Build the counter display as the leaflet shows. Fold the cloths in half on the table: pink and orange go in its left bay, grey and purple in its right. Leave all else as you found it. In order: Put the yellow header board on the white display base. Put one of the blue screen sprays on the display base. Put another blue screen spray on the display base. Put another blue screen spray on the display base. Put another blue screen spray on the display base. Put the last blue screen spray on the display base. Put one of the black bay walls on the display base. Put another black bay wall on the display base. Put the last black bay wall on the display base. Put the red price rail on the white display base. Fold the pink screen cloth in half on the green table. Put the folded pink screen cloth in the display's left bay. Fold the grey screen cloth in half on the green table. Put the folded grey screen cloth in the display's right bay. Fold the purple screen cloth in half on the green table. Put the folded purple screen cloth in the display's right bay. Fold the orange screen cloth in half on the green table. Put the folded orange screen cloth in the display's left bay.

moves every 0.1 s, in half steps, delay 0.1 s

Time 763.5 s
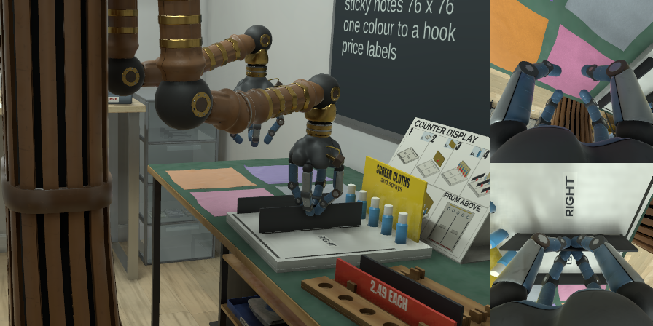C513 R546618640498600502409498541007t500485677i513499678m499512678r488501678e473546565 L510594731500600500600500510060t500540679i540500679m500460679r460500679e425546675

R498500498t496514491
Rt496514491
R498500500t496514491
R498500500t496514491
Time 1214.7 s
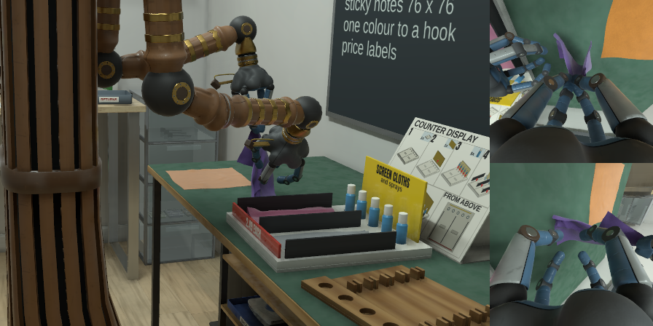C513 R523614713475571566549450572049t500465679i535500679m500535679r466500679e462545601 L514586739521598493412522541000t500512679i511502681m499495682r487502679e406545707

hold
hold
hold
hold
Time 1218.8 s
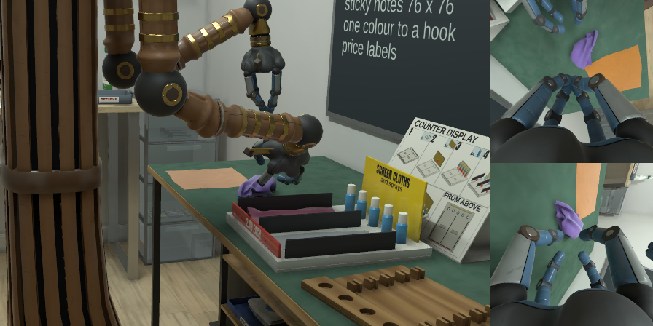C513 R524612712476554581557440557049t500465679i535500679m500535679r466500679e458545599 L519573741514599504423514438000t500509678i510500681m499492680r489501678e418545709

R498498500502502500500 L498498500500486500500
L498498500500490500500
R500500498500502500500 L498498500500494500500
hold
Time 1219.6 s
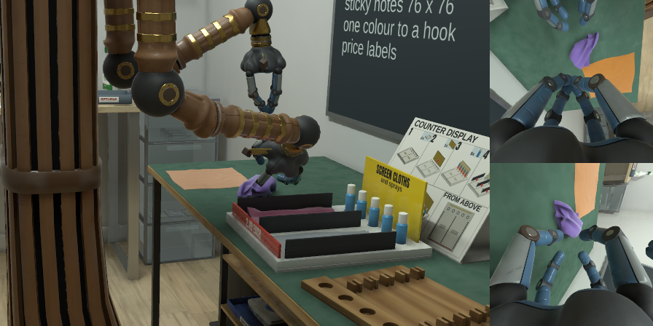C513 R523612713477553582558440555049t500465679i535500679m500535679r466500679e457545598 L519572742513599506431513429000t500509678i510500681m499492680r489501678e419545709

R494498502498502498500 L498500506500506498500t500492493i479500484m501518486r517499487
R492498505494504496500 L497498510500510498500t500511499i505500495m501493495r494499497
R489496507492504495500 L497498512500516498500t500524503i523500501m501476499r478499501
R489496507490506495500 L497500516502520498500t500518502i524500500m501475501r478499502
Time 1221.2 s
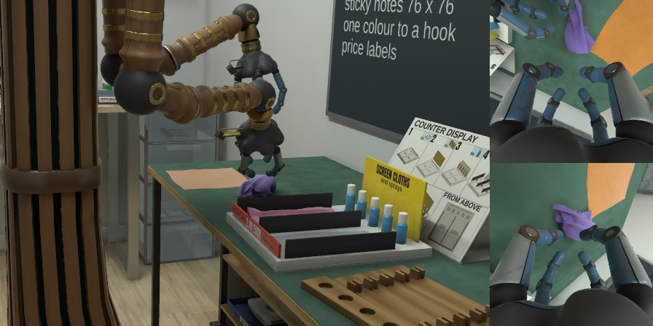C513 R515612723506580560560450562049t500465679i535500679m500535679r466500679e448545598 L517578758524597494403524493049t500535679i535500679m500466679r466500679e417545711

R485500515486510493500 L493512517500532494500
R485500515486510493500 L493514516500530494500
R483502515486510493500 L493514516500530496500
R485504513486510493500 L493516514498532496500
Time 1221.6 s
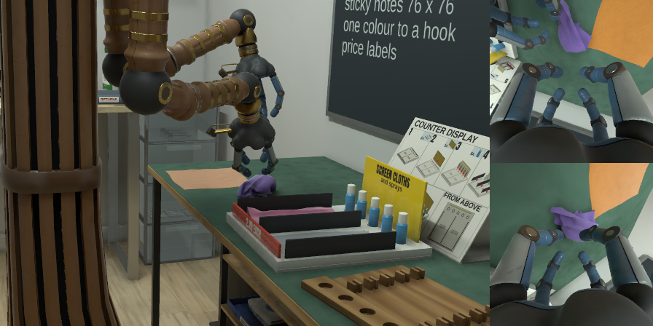C513 R512612726515585550563453562049t500465679i535500679m500535679r466500679e451545600 L516581762525596488405527517049t500535679i535500679m500466679r466500679e418545712

R485504513486510493500 L493520514498532494500
R485506515486510493500 L491524513498530494500
R485508515486510495500 L491524511498530496500
R485508515486510495500 L493528512498532496500
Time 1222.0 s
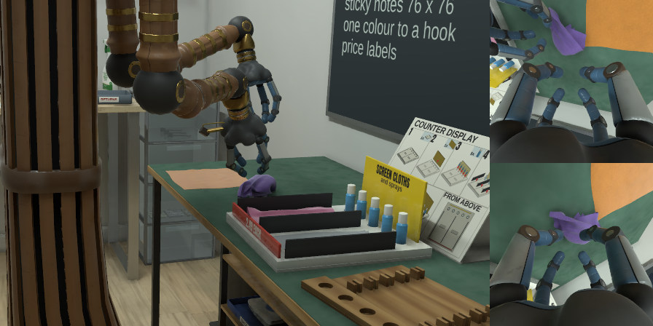C513 R509614730523589539566456561049t500465679i535500679m500535679r466500679e458545604 L515586766525595480414531539049t500535679i535500679m500466679r466500679e420545714

R487510515486510493500 L493530514498532494500
R487512513488508493500 L491532513498530494500
R485512513488508495500 L491534511498530496500
R485512513488510495500 L491534509498532496500
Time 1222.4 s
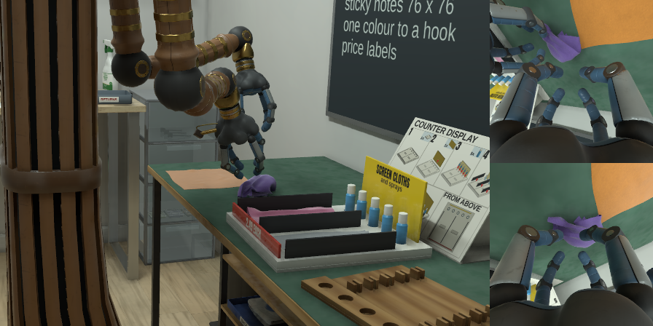C513 R507617733530591528568459561049t500465679i535500679m500535679r466500679e468544611 L513593769523593472427535558049t500535679i535500679m500466679r466500679e424545716

R487512515488510493500 L491536509498530496500
R489512513488508495500 L491534509498526496500
R489510511490508495500 L493530508498524496500
R491508507492506495500 L494524504498520498500
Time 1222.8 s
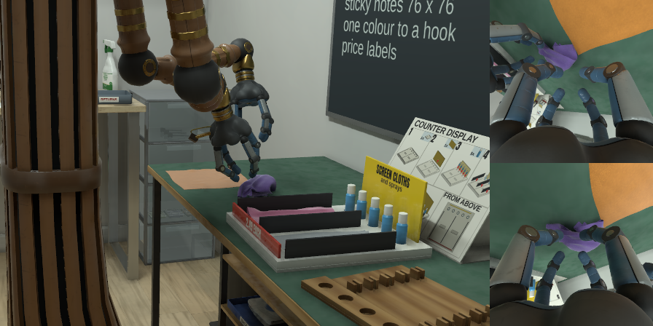C513 R504620736536592517571461559049t500465679i535500679m500535679r466500679e476541621 L512601771519592465444539573049t500535679i535500679m500466679r466500679e428544719

R492506505494504498500 L494518502498516498500
R494502504496504500500 L494514502500512498500
R496502502498504500500 L496510502500508498500
L498504500500504500500
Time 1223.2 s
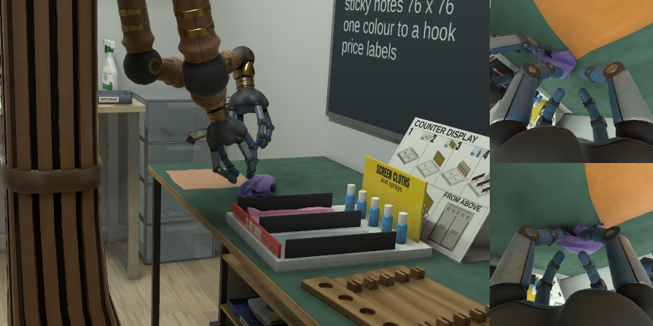C513 R503622738539591511572462558049t500465679i535500679m500535679r466500679e479538628 L510607773516591461455542579049t500535679i535500679m500466679r466500679e431544721

hold
hold
hold
R498498498
R498502498
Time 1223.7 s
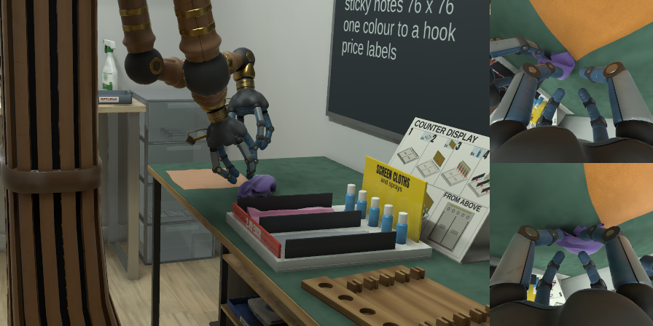C513 R503622738539591510573462557049t500465679i535500679m500535679r466500679e480538628 L510607773515591461456542580049t500535679i535500679m500466679r466500679e431543721

R498512498
R500518498
R500522496
R500522496
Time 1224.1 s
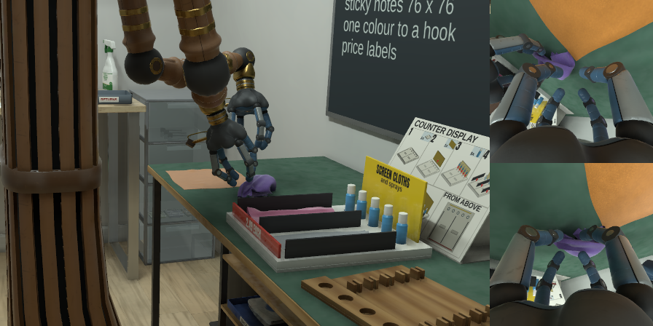C513 R503625738539591510573462557049t500465679i535500679m500535679r466500679e480538629 L510607773515591461456542580049t500535679i535500679m500466679r466500679e431543721

R502520496
R502514496
R500510496
R500506498
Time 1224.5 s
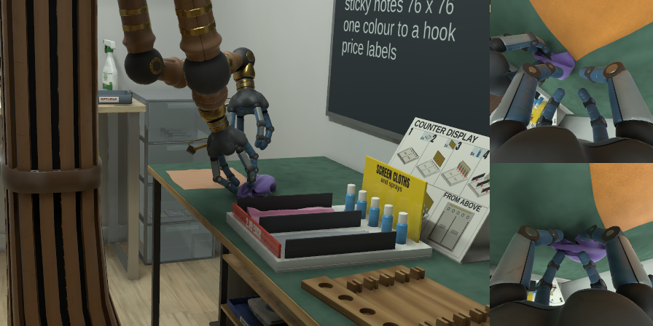C513 R503629738539591510573462557049t500465679i535500679m500535679r466500679e480537630 L510607773515591461456542580049t500535679i535500679m500466679r466500679e431543721

hold
hold
hold
R500500494t500506500i494500500m500495500r506500500
R503500492
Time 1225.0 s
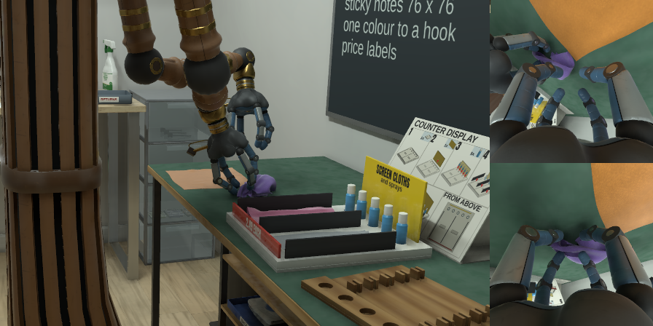C513 R503630738539591510573462557049t500465679i535500679m500535679r466500679e480537630 L510607773515591461456542580049t500535679i535500679m500466679r466500679e431543721

R503500492t500506500i494500500m500495500r506500500
R502500494500500502500t500506500i494500500m500494500r506500500
R504502494500500504500t500506500i494500500m500494500r506500500
R505502492502500504500t500506500i494500500m500494500r506500500
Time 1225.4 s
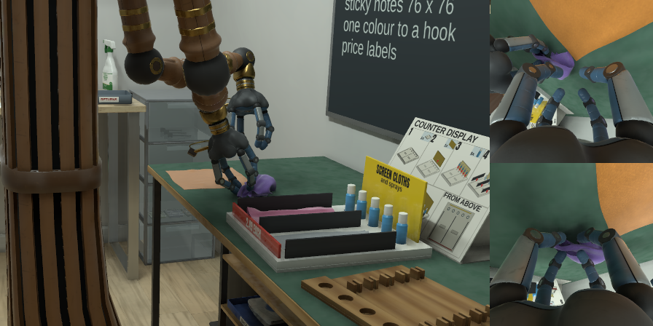C513 R504631737539592510573463557036t500473679i528500679m500529679r472500679e480538629 L510607773515591461456542580049t500535679i535500679m500466679r466500679e431543721

R503502492502500504500t500506500i494500500m500494500r506500500
R505500492t500506500i494500500m500494500r506500500
R505500492500500502500t500506499i494500499m500494499r507500499
R505500492502500504500t500506499i493500499m500494499r507500499
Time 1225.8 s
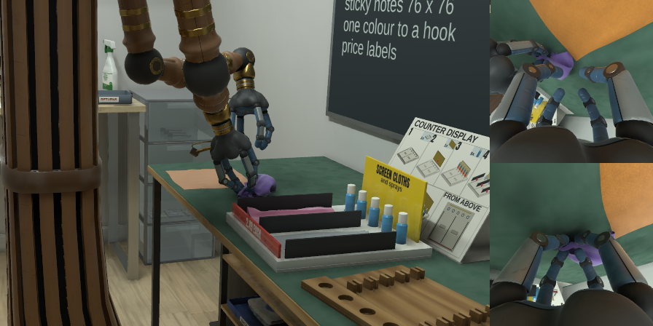C513 R505632736536593511574464557021t500481679i521500680m500522680r479500680e480538628 L510607773515591461456542580049t500535679i535500679m500466679r466500679e431543721

R505500492502500504500t500505500i494500500m500494500r506500500
R505500492500500504500t500504500i495500500m500495500r506500499
R502502494500500504500t500505500i494500500m500495500r507499499e510498499
R502502494t500505500i494500500m500494500r507499499e510500497
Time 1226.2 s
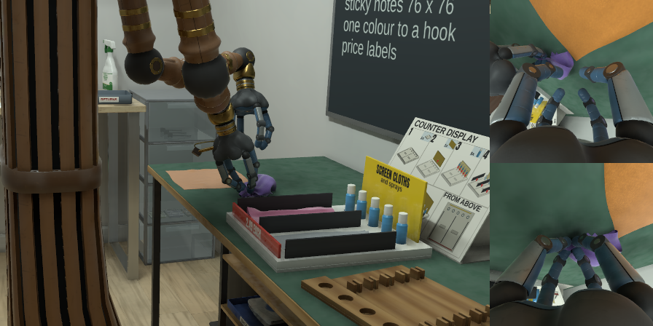C513 R506632735533594511575466557009t500487679i514500679m500515679r485501680e480539626 L510607773515591461456542580049t500535679i535500679m500466679r466500679e431543721

R504500494502500502500t500506499i493500499m500494499r508499498e506500496
R502500496502500504500t500507499i491500501m501492499r504498498e502498498
Rt500508499i490500499m501490500
Rt500503498i489500497m501489499
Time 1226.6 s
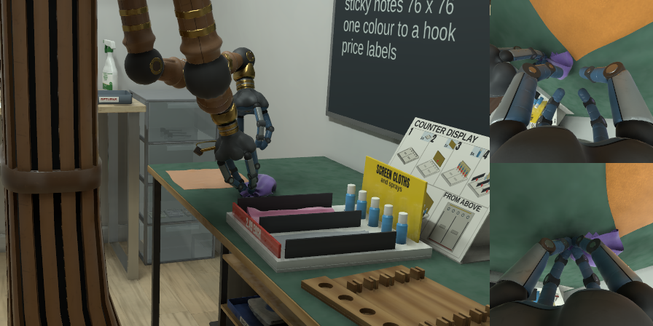C513 R507632734531594512576468557004t500489681i512500683m499513681r486502682e481539625 L510607773515591461456542580049t500535679i535500679m500466679r466500679e431543721

Rt500509496i486500494m501486495r511498495
Rt500517490i476500487m502475485r523498487
Rt500525485i464500478m502466477r533498479
Rt500526483i460499474m502463473r536498475
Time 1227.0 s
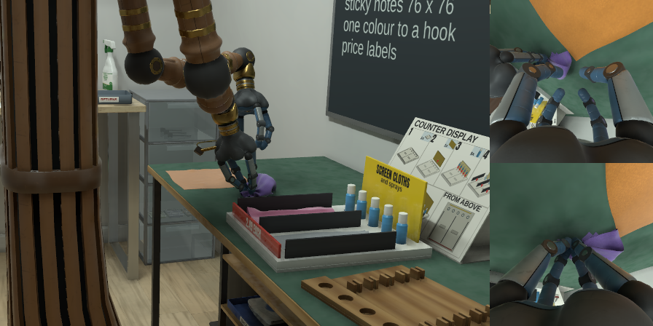C513 R507632734531594512576468557000t500490681i509501683m498510683r486502681e481539625 L510607773515591461456542580049t500535679i535500679m500466679r466500679e431543721

Rm502463474
Rr535497476
R500500496
R500494496500500502500
R500488496500500504500
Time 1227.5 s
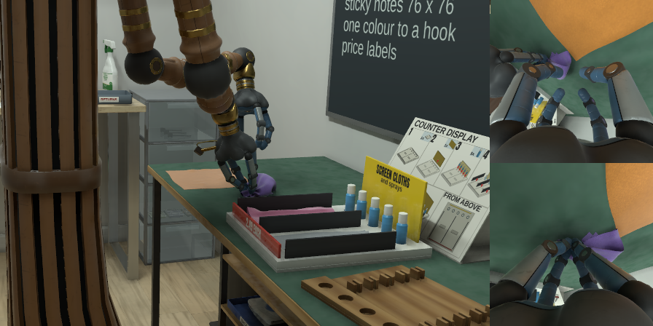C513 R507632734531594512576468557000t500491681i508501683m498510683r487503681e481539625 L510607773515591461456542580049t500535679i535500679m500466679r466500679e431543721

R500482496502500506500
R500478494501500508500
R501474492501500510500
R501474492503500512500
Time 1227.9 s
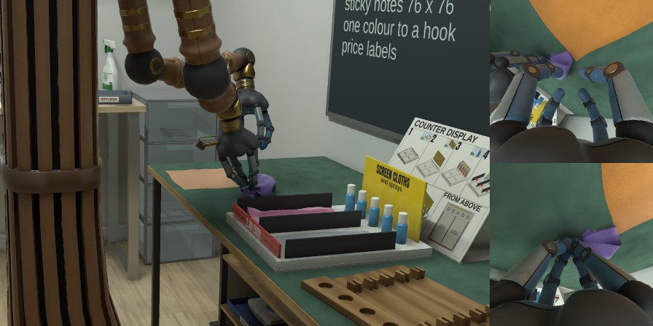C513 R507629734526596513577471557000t500491681i508501683m498510683r487503681e480539623 L510607773515591461456542580049t500535679i535500679m500466679r466500679e431543721

R500476494503500510500
R500480494501500508500
hold
R500496498500500502500
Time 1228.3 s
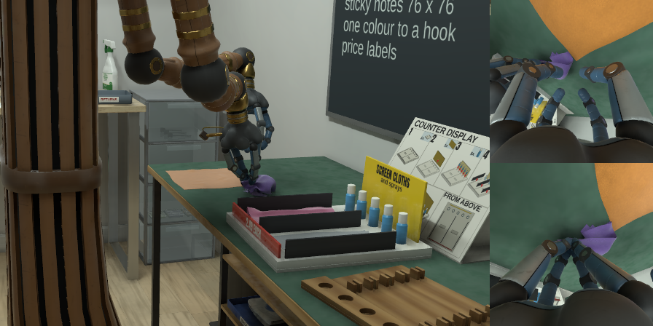C513 R507624733518597515579477556000t500491681i508501683m498510683r487503681e480540620 L510607773515591461456542580049t500535679i535500679m500466679r466500679e431543721

hold
hold
R498498494 L498498496
R499498490500500502500 L498498494
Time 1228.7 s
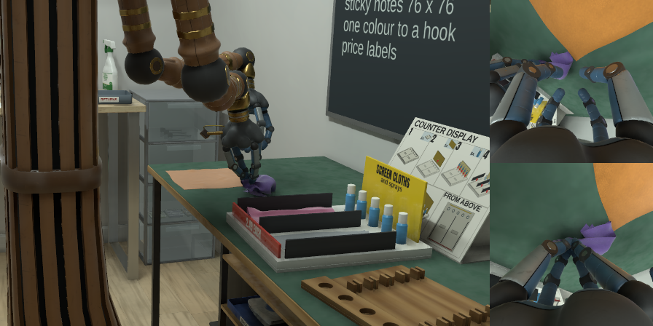C513 R507623733517597515579477556000t500491681i508501683m498510683r487503681e480540620 L510607773515591461456542580049t500535679i535500679m500466679r466500679e431543721

R499496488500498502500 L499498492500498500500
R499494486502498504500 L497498490
R497494482502498504500 L497500490500498500500
R498494476500496504500 L497500488500496500500
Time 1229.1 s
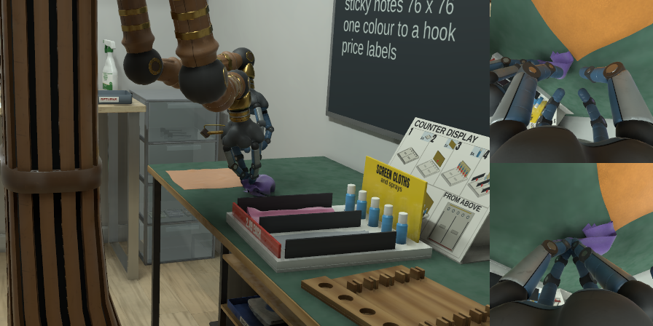C513 R507623731515598515579479557000t500491681i508501683m498510683r487503681e478541618 L510607772515591461455542579049t500535679i535500679m500466679r466500679e430544721

R498494474500496506500 L497498486500496500500
R498494472502496506500 L497498484500496498500
R498494470502496506500 L497500482500494498500
R498494470500496506500 L495500482500494500500
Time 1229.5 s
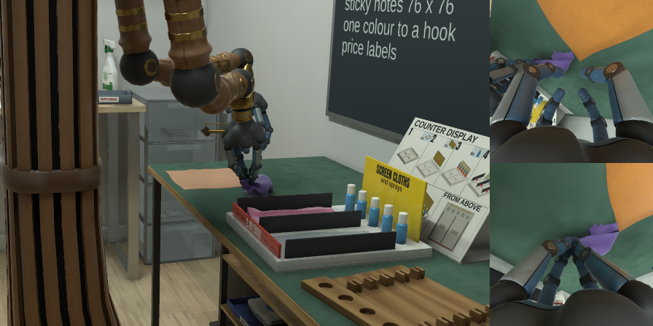C513 R507622725510598517578482560000t500491681i508501683m498510683r487503681e473543612 L510608769517591461453542578049t500535679i535500679m500466679r466500679e427544718

R500492472500496506500 L495500482500496500500
R498494472500494506500 L495500482500494500500
R498494474500496504500 L495502482500494500500
R498496476500498504500 L495500484500496500500
